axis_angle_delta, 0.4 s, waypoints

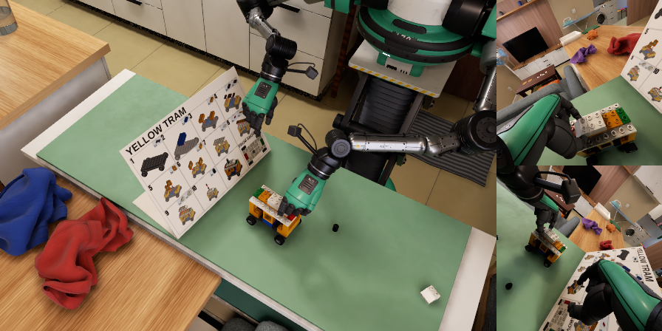R 421 -238 196, -1 0 -100, 100 0 -1, 23, tips 15 20 124, 15 73 126, 7 44 74, -10 40 66, -21 39 60. L 578 -73 129, 2 -25 -97, -100 0 -2, 14, tips 11 -26 123, 16 -66 124, 7 -45 63, -10 -43 56, -22 -42 51. Base. Camera 1111 146 1017, -53 -33 -78, -53 85 0

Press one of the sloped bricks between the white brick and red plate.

right position: 0.0 0.0 0.0; gripper: 2.3; thumb: 0.0 0.0 0.0; index: 0.0 0.0 0.0; middle: 0.0 0.0 0.0; ring: 0.0 0.0 0.0; little: 0.0 0.0 -0.1
left position: -0.1 -0.1 0.5; rotation: 0.11 0.16 0.98 0.2; gripper: 1.6; thumb: 0.0 0.2 0.0; index: 0.0 -0.2 0.0; middle: 0.0 0.0 0.0; ring: 0.0 0.0 0.0; little: 0.1 0.1 0.1
base: 0.0 0.0 0.0
